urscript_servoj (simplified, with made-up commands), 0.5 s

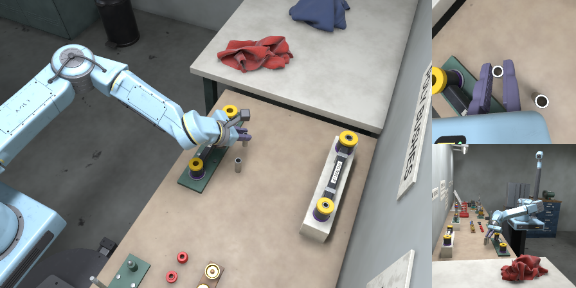R joints 0 82 -74 97 126 61 80, 599 -447 93, 63 -52 -57, -64 -77 -1, 15. Torso joints 480. Camera 58 -659 843, 51 30 -80, 46 -89 -4
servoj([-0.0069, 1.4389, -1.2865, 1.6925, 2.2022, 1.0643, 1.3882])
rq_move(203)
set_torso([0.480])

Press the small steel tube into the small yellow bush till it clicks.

servoj([-0.1397, 1.3447, -1.3345, 2.0951, 2.1591, 1.2994, 1.1481])
rq_move(255)
